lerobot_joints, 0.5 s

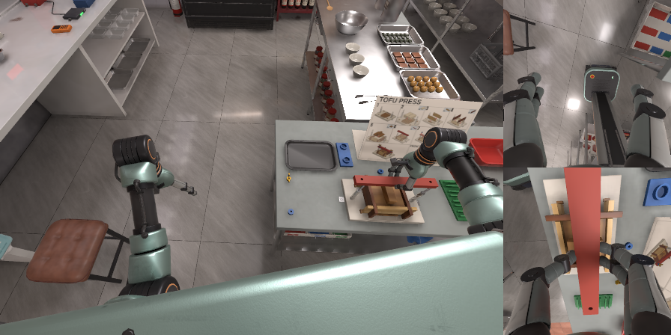R joints 6 49 65 50 -80 -7, 408 -604 976, 0 0 -100, 98 -21 0, 28, tips 0 -22 145, 12 23 146, -12 23 147. L joints 9 -10 107 -10 -115 87, 447 192 1057, 0 0 -100, 0 -100 0, 126, tips 0 75 145, 12 -74 147, -12 -74 147. Torso joints 942. Base. Camera 121 -15 1689, 52 -9 -85, -17 -99 0
{"right_j1.pos": 6.2, "right_j2.pos": 49.3, "right_j3.pos": 65.2, "right_j4.pos": 49.9, "right_j5.pos": -79.7, "right_j6.pos": -6.5, "right_grip.pos": 22, "right_thumb_x.pos": 0.0, "right_thumb_y.pos": -22.2, "right_thumb_z.pos": 144.9, "right_index_x.pos": 11.5, "right_index_y.pos": 22.7, "right_index_z.pos": 146.2, "right_middle_x.pos": -11.5, "right_middle_y.pos": 22.7, "right_middle_z.pos": 146.6, "left_j1.pos": 8.8, "left_j2.pos": -9.6, "left_j3.pos": 106.7, "left_j4.pos": -10.5, "left_j5.pos": -115.3, "left_j6.pos": 87.0, "left_grip.pos": 100, "left_thumb_x.pos": 0.0, "left_thumb_y.pos": 75.1, "left_thumb_z.pos": 145.4, "left_index_x.pos": 11.5, "left_index_y.pos": -74.1, "left_index_z.pos": 146.5, "left_middle_x.pos": -11.5, "left_middle_y.pos": -74.1, "left_middle_z.pos": 146.5, "t1.pos": 941.8, "forward.pos": 0.0, "left.pos": 0.0, "turn_left.pos": 0.0}

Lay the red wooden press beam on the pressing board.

{"right_j1.pos": 6.6, "right_j2.pos": 50.0, "right_j3.pos": 61.2, "right_j4.pos": 50.9, "right_j5.pos": -77.8, "right_j6.pos": -9.8, "right_grip.pos": 10, "right_thumb_x.pos": 0.0, "right_thumb_y.pos": 2.5, "right_thumb_z.pos": 133.5, "right_index_x.pos": 11.5, "right_index_y.pos": 1.8, "right_index_z.pos": 138.3, "right_middle_x.pos": -11.5, "right_middle_y.pos": 1.2, "right_middle_z.pos": 138.7, "left_j1.pos": 8.7, "left_j2.pos": -9.5, "left_j3.pos": 106.7, "left_j4.pos": -10.4, "left_j5.pos": -115.2, "left_j6.pos": 87.0, "left_grip.pos": 100, "left_thumb_x.pos": 0.0, "left_thumb_y.pos": 75.2, "left_thumb_z.pos": 145.4, "left_index_x.pos": 11.5, "left_index_y.pos": -74.1, "left_index_z.pos": 146.5, "left_middle_x.pos": -11.5, "left_middle_y.pos": -74.1, "left_middle_z.pos": 146.5, "t1.pos": 941.8, "forward.pos": -0.1, "left.pos": -0.1, "turn_left.pos": 0.0}
